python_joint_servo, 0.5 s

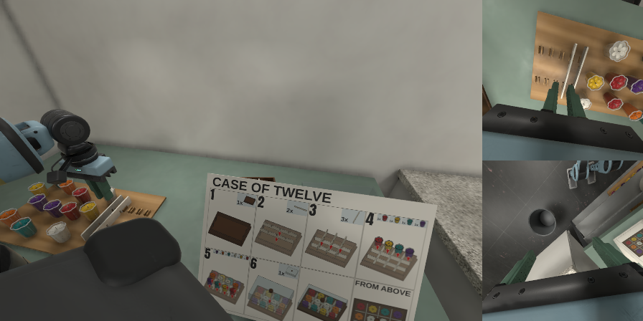R joints 119 74 -83 137 102 -97 64, 329 -303 189, 0 1 -100, 0 100 1, 110. L joints 116 123 -91 115 89 -92 22, 198 617 125, 1 -1 -100, -50 87 -1, 17. Torso joints 445. Base. Head 42 35. Camera 157 59 525, 61 55 -57, 67 -74 0
right.servo_j([2.084, 1.294, -1.452, 2.392, 1.777, -1.702, 1.112])
right.gripper.move(0.110)
left.servo_j([2.026, 2.145, -1.594, 2.009, 1.561, -1.610, 0.389])
left.gripper.move(0.017)
torso.move(0.445)
base.move(0.000, 0.000, 0.000)
head.move(0.734, 0.610)

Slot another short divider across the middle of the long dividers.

right.servo_j([2.080, 1.293, -1.456, 2.391, 1.772, -1.699, 1.111])
left.servo_j([2.018, 2.173, -1.642, 1.990, 1.540, -1.561, 0.339])
torso.move(0.446)
